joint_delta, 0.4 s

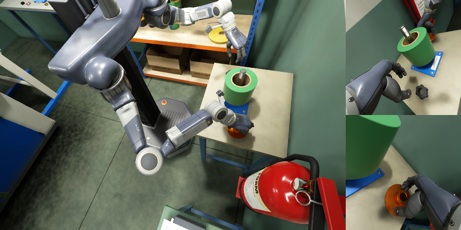R joints 39 68 -91 92 45 -59 40, 556 -102 57, 0 0 -100, 95 33 0, 55, tips 15 12 125, 23 82 126, 6 82 125, -10 41 66, -21 39 60. L joints 75 56 -71 114 68 -75 -7, 457 229 155, 9 -6 -99, -82 56 -11, 41, tips 16 -19 124, 24 -74 125, 7 -75 125, -10 -40 66, -22 -40 59. Torso joints 471. Base. Camera 497 -450 835, -30 36 -88, 92 35 -17

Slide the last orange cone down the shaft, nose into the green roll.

R500501500501500499500501t500500500i500500500m500500500r500500500l501500500 L490475428446463513453501t500500500i500500499m500500500r500500500l500500500 B500500500
